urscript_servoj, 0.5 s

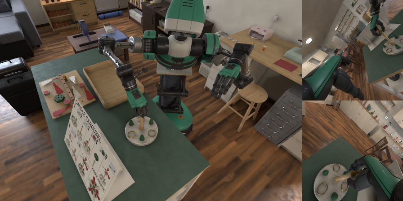R joints 132 56 -107 91 109 -61 -8, 605 -218 190, 0 -3 -100, 76 65 -2, 20, tips 15 29 124, 23 64 125, 6 64 126, -10 40 66, -22 39 60. L joints 78 38 -20 115 63 -90 0, 556 148 310, 42 -6 -90, -65 67 -35, 96, tips 15 12 123, 21 -106 124, 4 -106 125, -13 -107 122, -28 -104 102. Torso joints 155. Base. Camera 1109 -154 834, -67 -2 -74, -5 100 2
servoj([2.3043, 0.9764, -1.8627, 1.5856, 1.9034, -1.0595, -0.1417]) # right
rq_move(201) # right
set_thumb([0.015, 0.029, 0.124]) # right
set_index([0.023, 0.064, 0.125]) # right
set_middle([0.006, 0.064, 0.126]) # right
set_ring([-0.010, 0.040, 0.066]) # right
set_little([-0.022, 0.039, 0.060]) # right
servoj([1.3568, 0.6677, -0.3518, 1.9990, 1.1027, -1.5703, 0.0086]) # left
rq_move(0) # left
set_thumb([0.015, 0.012, 0.123]) # left
set_index([0.021, -0.106, 0.124]) # left
set_middle([0.004, -0.106, 0.125]) # left
set_ring([-0.013, -0.107, 0.122]) # left
set_little([-0.028, -0.104, 0.102]) # left
set_torso([0.155])
set_base([0.000, 0.000, 0.0000])

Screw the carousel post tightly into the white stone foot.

servoj([2.1050, 0.7495, -1.6779, 1.0821, 2.3166, -1.5166, -1.2056]) # right
set_index([0.023, 0.064, 0.126]) # right
set_little([-0.021, 0.039, 0.059]) # right
servoj([1.3640, 0.6667, -0.3516, 2.0000, 1.1043, -1.5752, 0.0113]) # left
set_torso([0.154])
set_base([0.000, 0.000, 0.0001])
